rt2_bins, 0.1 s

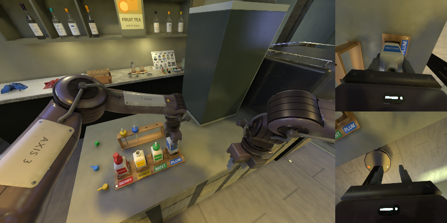R 341 -263 222, 0 0 -100, 9 -100 0, 44. L 524 -28 118, 0 0 -100, -92 -39 0, 54. Base. Camera 142 -2 647, 78 0 -63, 0 -100 0

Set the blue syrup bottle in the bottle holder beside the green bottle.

0 128 128 128 128 128 128 152 128 128 122 128 128 128 145 128 128 128
